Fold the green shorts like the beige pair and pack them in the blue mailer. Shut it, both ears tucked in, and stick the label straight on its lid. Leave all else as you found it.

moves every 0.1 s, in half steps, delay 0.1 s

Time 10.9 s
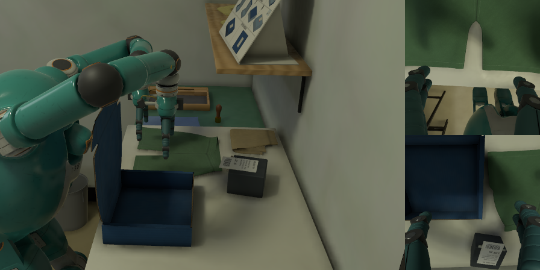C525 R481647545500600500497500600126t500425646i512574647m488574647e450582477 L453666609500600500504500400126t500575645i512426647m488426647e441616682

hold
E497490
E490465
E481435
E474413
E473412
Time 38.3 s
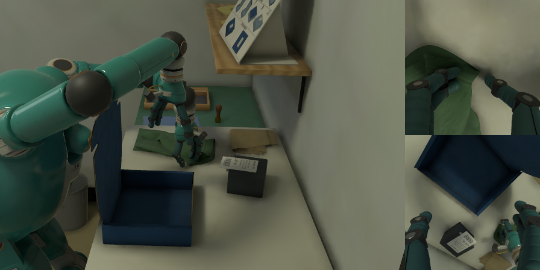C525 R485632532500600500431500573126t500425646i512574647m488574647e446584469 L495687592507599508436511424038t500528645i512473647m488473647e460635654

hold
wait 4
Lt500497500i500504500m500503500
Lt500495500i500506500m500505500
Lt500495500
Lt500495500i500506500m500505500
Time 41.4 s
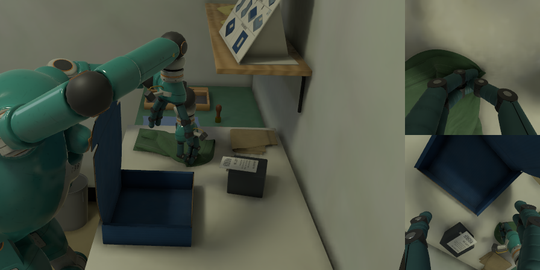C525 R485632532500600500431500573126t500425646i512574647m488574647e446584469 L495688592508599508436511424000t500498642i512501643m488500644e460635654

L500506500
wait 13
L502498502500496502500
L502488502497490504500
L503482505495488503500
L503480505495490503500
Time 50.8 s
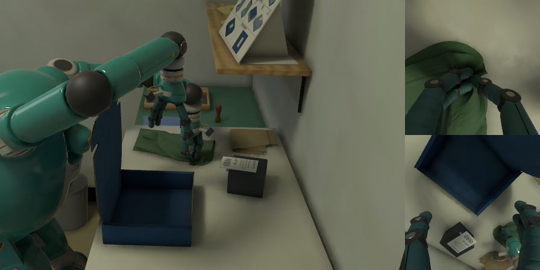C525 R485632532500600500431500573126t500425646i512574647m488574647e446584469 L498687596503600505445506417000t500505645i512492647m488493644e459635657

hold
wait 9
L500500502498500502500
L501494504495498503500
L503488505495498503500
L503484505495498503500
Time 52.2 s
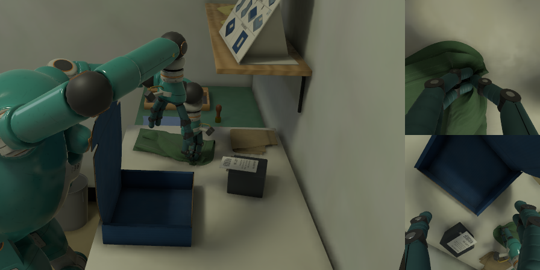C525 R485632532500600500431500573126t500425646i512574647m488574647e446584469 L498686597501600502446503416000t500505645i512493647m488493644e458635658

L501484504495498503500i500523488
L501486504495498503500
L503486505496498501500
L503486505496498501500
L503486505495498503500
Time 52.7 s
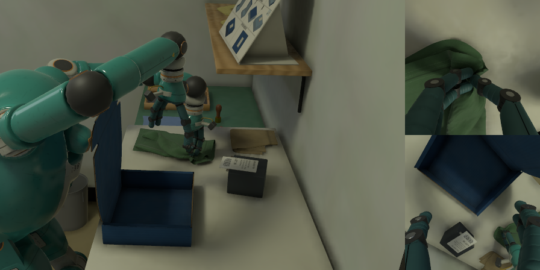C525 R485632532500600500431500573126t500425646i512574647m488574647e446584469 L499682598499600498447498415000t500505645i512493647m488493644e458634660

L502486502495500503500
hold
L500498500
hold
hold
L501496504494496499500
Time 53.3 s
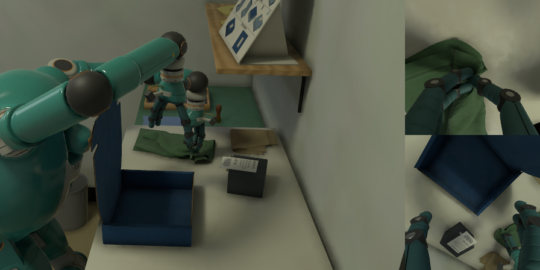C525 R485632532500600500431500573126t500425646i512574647m488574647e446584468 L499679598497600496448495415000t500505645i512493647m488493644e458633660

L503490507490494500500
L503490509488492500500
L503490507486492498500
L503490507486494498500
L505488509486494500500
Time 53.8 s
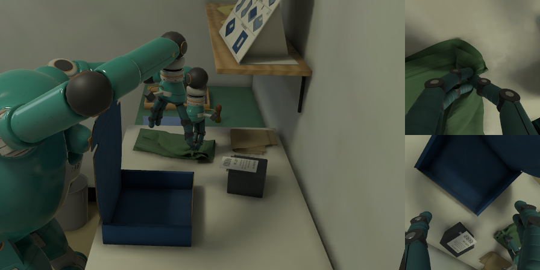C525 R485632532500600500431500573126t500425646i512574647m488574647e446584469 L500677600499599485453487413000t500503644i512493647m488493644e454634666

L504490511486492500500
L504490513486492500500
L504490511484492499500
L504490513482492499500
L506494513482492499500
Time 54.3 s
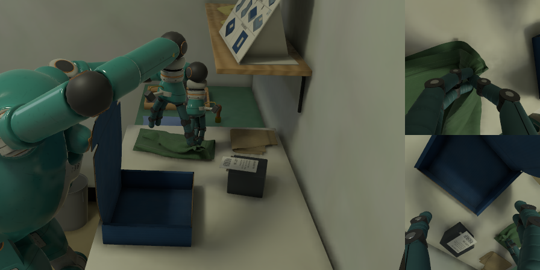C525 R485632532500600500431500573126t500425646i512574647m488574647e446584468 L501674602502596471459474413000t500503644i512493647m488493644e450635672

L506492515482492499500
L507492517482492501500
L507494517479492503500
L509494520479492503500
L508494522479492505500
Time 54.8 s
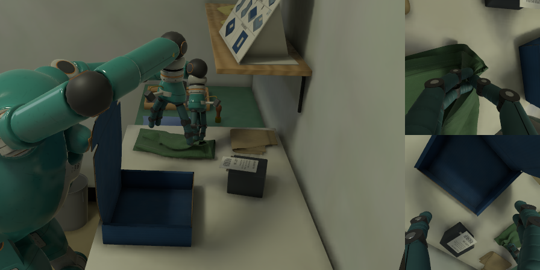C525 R485632532500600500431500573126t500425646i512574647m488574647e446584468 L503672606504590456465460415000t500503644i512493647m488493644e445638678

L508496522479492506500
L508498524481494507500
L510498526481494507500
L510498526481494507500
L510502526481496507500
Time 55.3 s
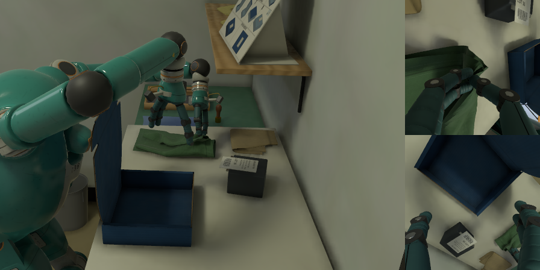C525 R485632532500600500431500573126t500425646i512574647m488574647e446584468 L505670612502579438474441424000t500503644i512493647m488493644e440642683

L510504526482498509500
L512508526484500509500
L512510526484500509500
L509514528484500509500
L510514526486500510500
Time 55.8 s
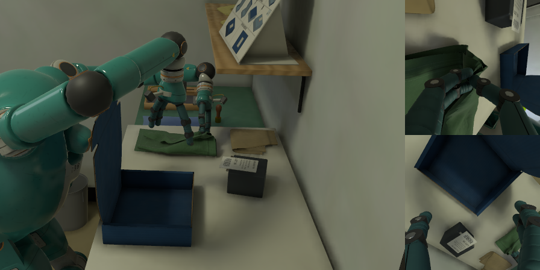C525 R485632532500600500431500573126t500425646i512574647m488574647e446584468 L508672620497567426481427435000t500503644i512493647m488493644e439647682

L510516524488500510500
L508516522488500510500
L507520519490500510500
L506524515490500510500
L506528515490500510500
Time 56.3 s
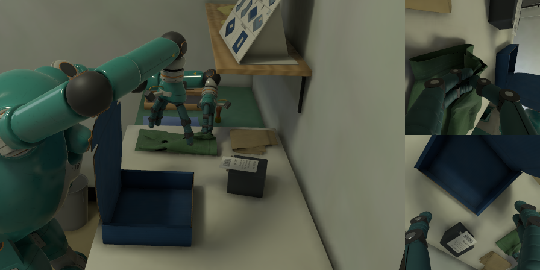C525 R485632532500600500431500573126t500425646i512574647m488574647e446584469 L510676626491557419489418444000t500503644i512493647m488493644e442650678

L504530513492500509500
L503518507497500506500
hold
hold
hold
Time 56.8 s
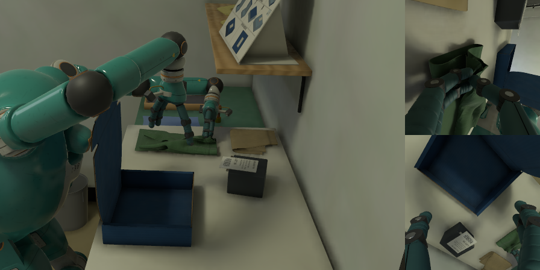C525 R485632532500600500431500573126t500425646i512574647m488574647e446584469 L511681628488553416493415447000t500503644i512493647m488493644e444652675

hold
L499502504t500480487i500521489m500512495
L499502508t500493494i500509494m500502498
L498502510t500513500i500492498m500489502
L496502510t500522501i500483499m500482502
L496502510t500524502i500481500m500481503
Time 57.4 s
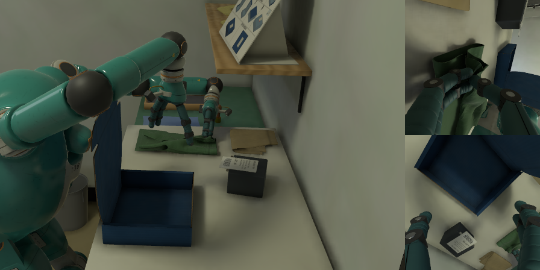C525 R485632532500600500431500573126t500425646i512574647m488574647e446584469 L511681629488553416493415447000t500505643i512492646m488492644e443652676

L498500510t500515502i500487501m500489502
L500496514t500505501m500496501
L501492518500498500500
L498490526502496498500t500499500
L492490533506496499500i500500501
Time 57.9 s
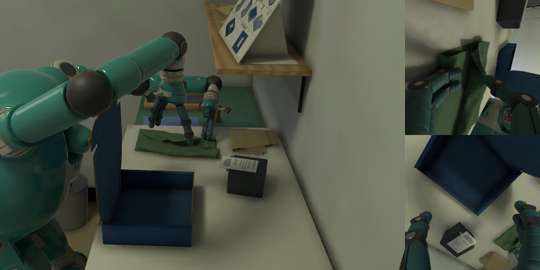C525 R485632532500600500431500573126t500425646i512574647m488574647e446584469 L510680633489553416493415447034t500526646i512475646m488475647e442650678

L490488533509496497500
L488486524509496495500i500501500
L486478522513494494500
L482470519519492493500
L479464517524492492500
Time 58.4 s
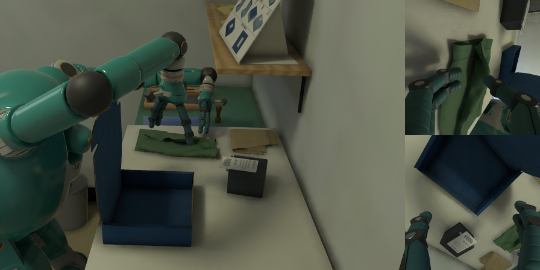C525 R485632532500600500431500573126t500425646i512574647m488574647e446584468 L507676640494561421493421440033t500526646i512476647m488475647e437647684

L475464514526492492500
L474464508527492495500
L475470502529494497500
L476474498527496498500
L476476496526496502500
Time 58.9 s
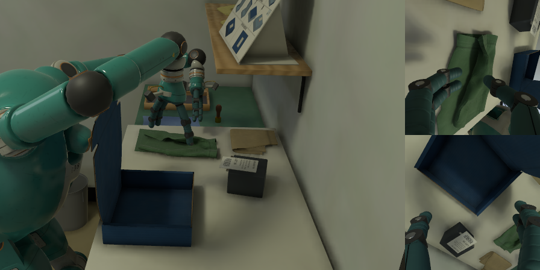C525 R485632532500600500431500573126t500425646i512574647m488574647e446584469 L500667644504580441494441420033t500526646i512476647m488475647e426635694

L479478492526496502500
L478478488526496502500
L478482486524498504500
L480484484522498504500
L481488482522498504500
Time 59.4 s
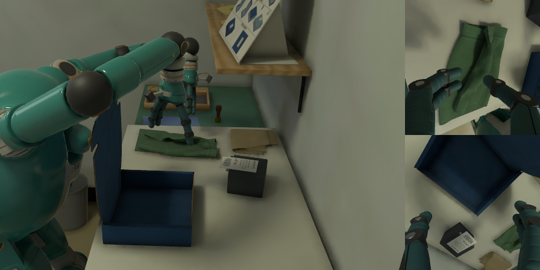C525 R485632532500600500431500573126t500425646i512574647m488574647e446584469 L494662642504592462498462408033t500526646i512476647m488475647e427628693

L481488481522498504500
L483490481520498503500
L483492479518498503500
L484494477517498505500
L486494477515498505500
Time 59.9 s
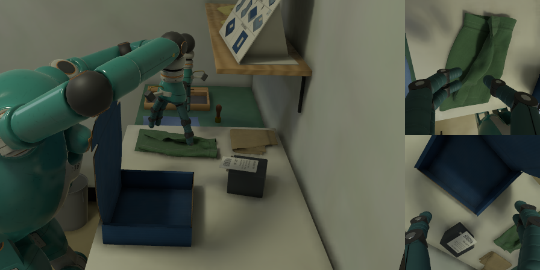C525 R485632532500600500431500573126t500425646i512574647m488574647e446584469 L490659637502598478501478402033t500526646i512476647m488475647e431625691

L492496486510498502500
hold
hold
hold
L497502491504506501500
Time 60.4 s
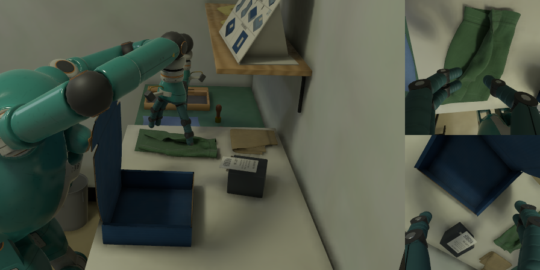C525 R485632532500600500431500573126t500425646i512574647m488574647e446584469 L488659634501599486503486401033t500526646i512476647m488475647e434624688

L495502481508510501500
L494504477510512500500e517490487
L492506476510512500500e515486486
L492506478510512500500e515488486
L494508479511512498500e517486483
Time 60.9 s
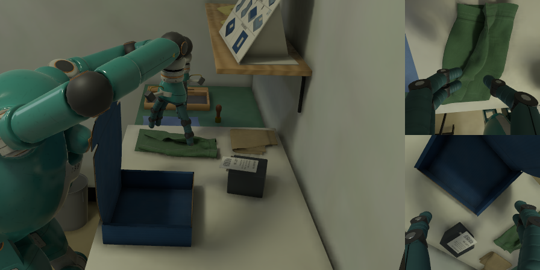C525 R485632532500600500431500573126t500425646i512574647m488574647e446583469 L486660629499600494493494400033t500526646i512476647m488475647e438622685

L494514477513512498500e517486483
L494512477513514498500e517484483
L492516476514514498500e517490483
L492520478515514496500
L493520481515514496500e518494481
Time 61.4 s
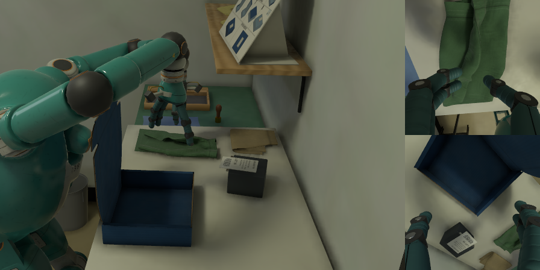C525 R485632532500600500431500573126t500425646i512574647m488574647e446583469 L484664623501600507481507402033t500526646i512476647m488475647e443619680

L495524483515516496500e518490479
L496524485515516494500e516490480
L496524489517514495500e516490480
L495528491517514495500e513486482
L497530495517514495500
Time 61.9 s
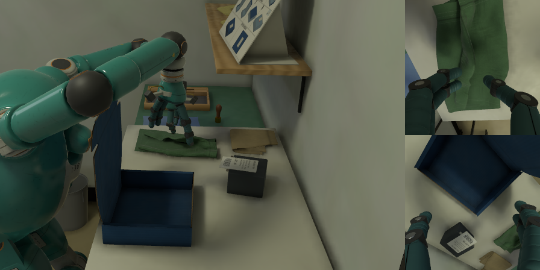C525 R485632532500600500431500573126t500425646i512574647m488574647e446584469 L483669620507598520469521407033t500526646i512476647m488475647e447617675

L499534496517516495500
L499542496515516493500
L498538498514512492500
L498532500511510494500
L500524502507506497500
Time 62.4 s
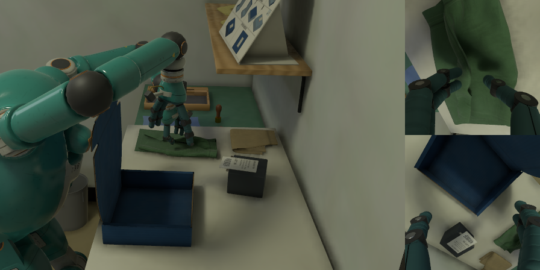C525 R485632532500600500431500573126t500425646i512574647m488574647e446584469 L483680619517593534458538418033t500526646i512476647m488475647e451620670

L503516507504502499500
L509510518
L514508527
L511504520
hold
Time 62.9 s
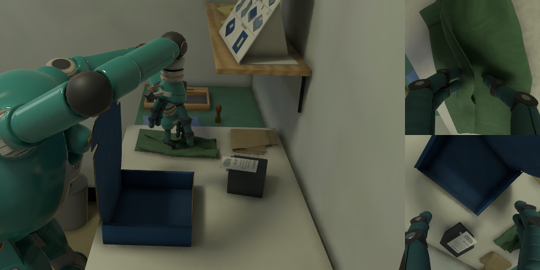C525 R485632532500600500431500573126t500425646i512574647m488574647e446584469 L485684623519591536457541420033t500526646i512476647m488475647e450621672

hold
hold
hold
L503500505
L505500509
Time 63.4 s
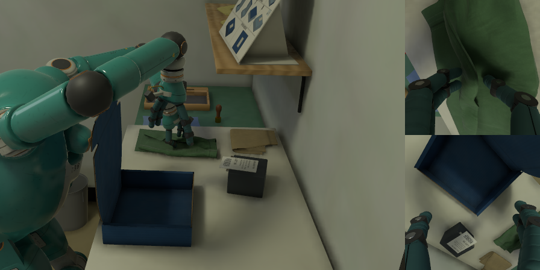C525 R485632532500600500431500573126t500425646i512574647m488574647e446584469 L485684624519591536457541420033t500526646i512476647m488475647e450621672

L505502509
L505502509
L505502509
L505502509
hold
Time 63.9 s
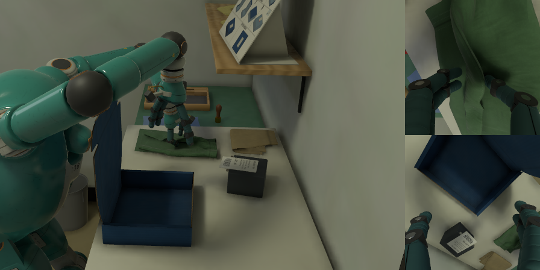C525 R485632532500600500431500573126t500425646i512574647m488574647e446584469 L486684626519591536457541420033t500526646i512476647m488475647e449621674

hold
L500500500
hold
Lt500495500i500504500m500505500
Li500505500
Lt500495500i500505500m500506500
Lt500495500i500505500m500506500
Lt500495500i500505500m500506500
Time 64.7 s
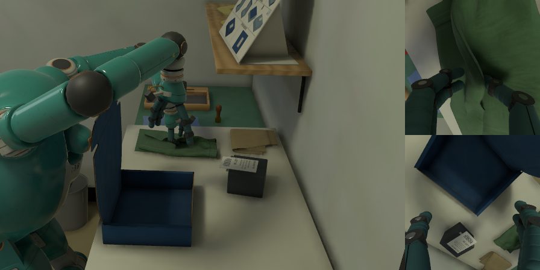C525 R485632532500600500431500573126t500425646i512574647m488574647e446584469 L486684627519591536457541420023t500521646i512480647m488480647e449621674

Lt500495500i500505500m500506500
Lt500495500i500505500m500506500
Lt500495500i500505500m500506500
Lt500495500i500505500m500506500
Lt500495500i500505500m500506500
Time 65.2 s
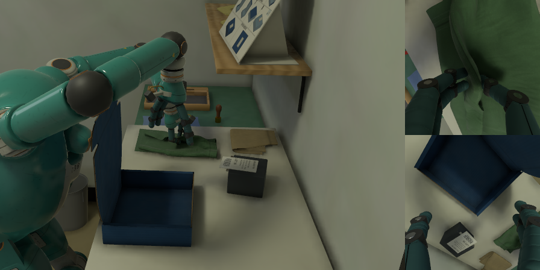C525 R485632532500600500431500573126t500425646i512574647m488574647e446584469 L486684627519591536457541420008t500513646i512487647m488489647e449621674

Lt500495500i500505500m500506500
Lt500495500i500505500m500506500
Lt500495500i500505500m500507499
Lt500494500i500506500
Lt500493499i500506499
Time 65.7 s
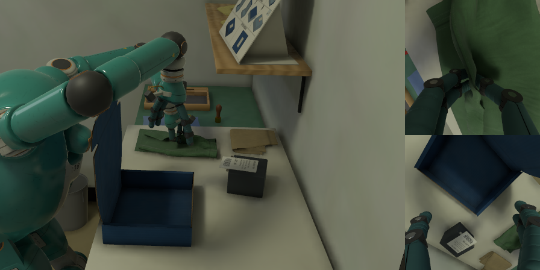C525 R485632532500600500431500573126t500425646i512574647m488574647e446584469 L486684627519591536457541420000t500508647i512493647m488494648e449621674

Lt500496498i500503499m500505498
Lt500486493i500511495m500514494
Lt500477487i500518491m500521490
Lt500471482i500523488m500526486
Lt500471482
Li500521488
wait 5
L502494502493500503500
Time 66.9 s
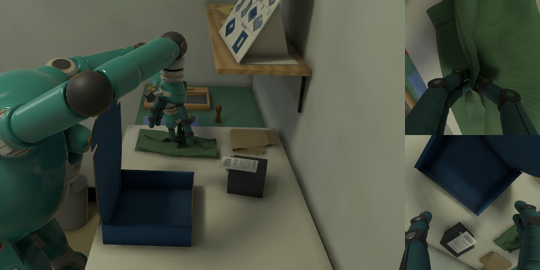C525 R485632532500600500431500573126t500425646i512574647m488574647e446584469 L486684627519591536457541420000t500507647i512497647m488494648e449621674

L503488507485498507500
L503484509482496509500
L503486507482496509500
L503486507482498509500
L503486509482498509500
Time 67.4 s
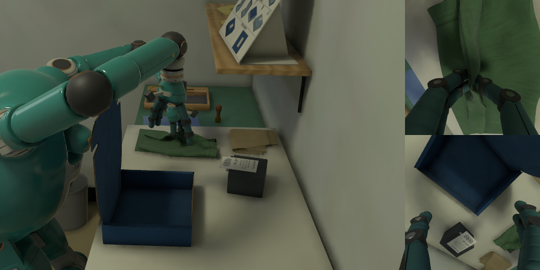C525 R485632532500600500431500573126t500425646i512574647m488574647e446584469 L487681628511597523456526414000t500507647i512497647m488495648e444619679

L503484509480496509500
L503484509478494508500
L502486511478496510500
L502488511478496510500
L502488511478494510500
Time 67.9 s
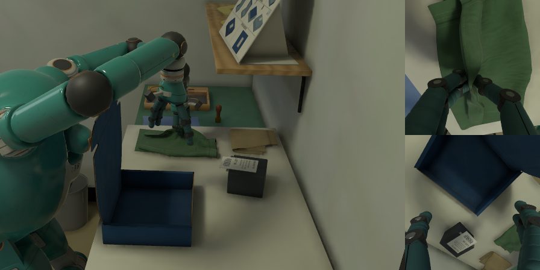C525 R485632532500600500431500573126t500425646i512574647m488574647e446584468 L487677630502600504458504409000t500507646i512497647m488495648e438619685

L500490512476494510500
L500494514474494510500
L502494514472494509500
L501496516474492510500e477498516
L499496516474492510500
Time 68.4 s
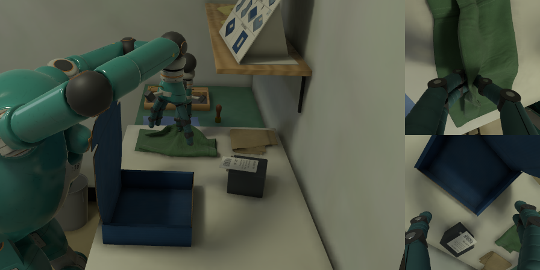C525 R485632532500600500431500573126t500425646i512574647m488574647e446583468 L487675633493598480464478409000t500507646i512497647m488495648e432620690

L499496516472492509500
L499498518472492509500
L501496518472492509500
L499498516472492509500
L497500516474492508500
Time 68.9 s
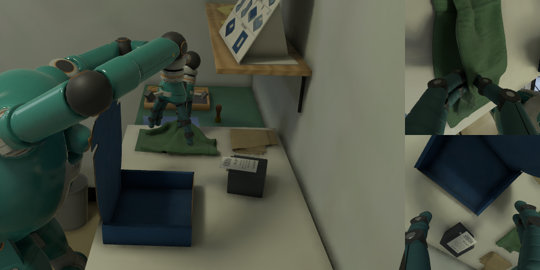C525 R485632532500600500431500573126t500425646i512574647m488574647e446583469 L487673637487588454475452416000t500507646i512497647m488495648e426622693

L497502516474494508500
L500504514475496506500
L500506512477496506500
L498508512477494506500
L498512510477496506500
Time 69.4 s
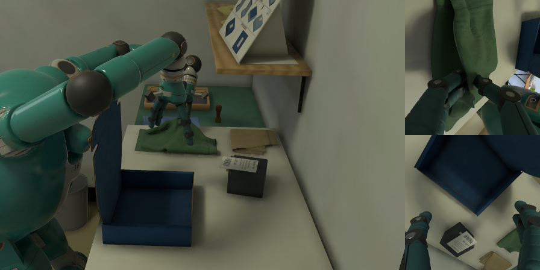C525 R485632532500600500431500573126t500425646i512574647m488574647e446583469 L487674640484573434483432429000t500507646i512497647m488495648e423627695

L498514510479496505500
L499516508481496505500
L498518510481496505500
L499518508481496503500
L497518508481496503500
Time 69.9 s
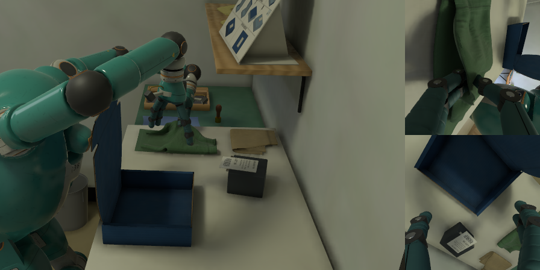C525 R485632532500600500431500573126t500425646i512574647m488574647e446583469 L486678642484558420489419443000t500507646i512497647m488495648e422633696

L497518506483498503500
L499512504
hold
L500500500500500500500
hold
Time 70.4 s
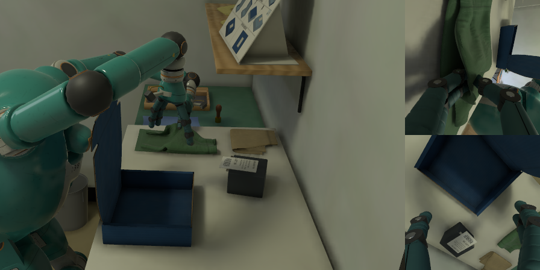C525 R485632532500600500431500573126t500425646i512574647m488574647e446583469 L486680643485550415491413451000t500507646i512497647m488495648e422636696

hold
L498502502
L496506501
L496508501
L495508503
L493508503
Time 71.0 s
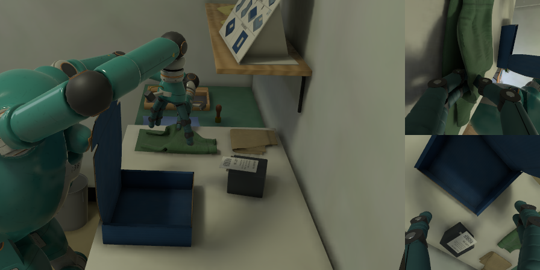C525 R485632532500600500431500573126t500425646i512574647m488574647e446583469 L485682644485550415491413451000t500507646i512497647m488495648e421636696

L495508503e498494502
L498504502
hold
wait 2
L500500502t500475485i500517490m500522488
Lt500491493i500503496m500507494
